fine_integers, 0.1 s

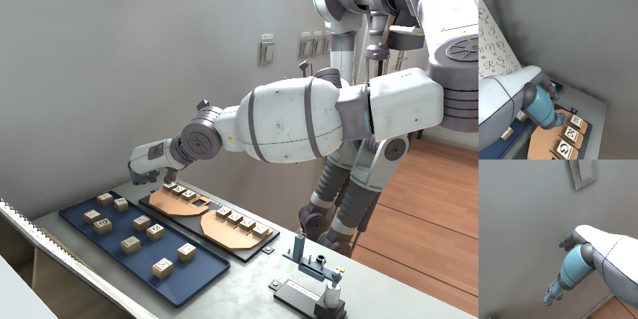R 335 -85 146, 82 -3 -58, -4 -100 0, 119, tips 21 -14 152, 30 130 154, 6 130 155. L 690 250 73, -4 -56 -83, -100 8 0, 22, tips 21 -29 153, 22 -87 155, 9 -54 92. Base. Camera 684 1030 474, -23 -88 -41, -97 23 4
33548,-8458,14556,27727,-519,14402,11900,2130,-1360,15190,2994,12960,15360,575,13027,15451,69009,25003,7282,17958,-19483,5565,2158,2146,-2876,15304,2226,-8720,15454,894,-5428,9225,0,0,0

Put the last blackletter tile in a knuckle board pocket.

33528,-8469,14507,27741,-515,14395,11900,2124,-1353,15192,2996,12954,15362,572,13022,15453,70380,25140,7301,16346,-21057,4672,2169,2150,-2884,15303,2184,-8715,15448,891,-5437,9244,7,-7,1
